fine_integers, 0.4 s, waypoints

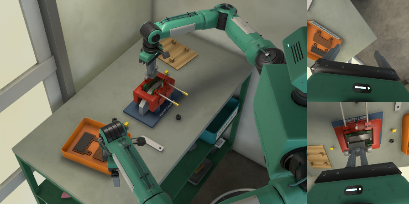R 521 -470 201, 0 0 -100, 60 80 0, 14. L 653 46 202, 0 0 -100, 0 100 0, 110. Base. Camera 545 810 1415, -2 -67 -74, -100 3 0
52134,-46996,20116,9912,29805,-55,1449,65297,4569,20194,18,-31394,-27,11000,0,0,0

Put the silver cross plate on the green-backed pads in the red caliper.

50799,-45141,18896,10053,29796,84,0,65301,4559,20189,18,-31390,-12,11000,-8,-8,-4
